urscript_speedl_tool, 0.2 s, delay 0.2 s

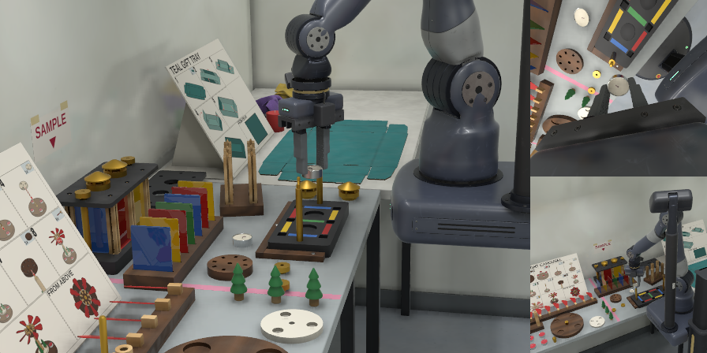R 68 444 1481, 0 100 -1, 79 1 61, 36. Base. Camera 620, -1 30 95, 100 3 0

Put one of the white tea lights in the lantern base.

speedl(in_tool([0.125, 0.058, 0.105, -0.02, -0.01, 0.39]), a=5)
rq_move(183)
set_base([0.000, 0.000, 0.00])
